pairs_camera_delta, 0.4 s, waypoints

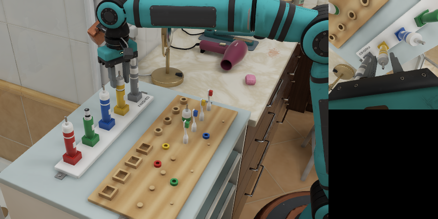R -136 -87 1188, -1 82 58, -77 36 -53, 36. Camera 735, 1 -82 -58

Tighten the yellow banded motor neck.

position x=+0 y=+0 z=+1 rotation rx=+0.2 ry=-42.9 rz=-29.8
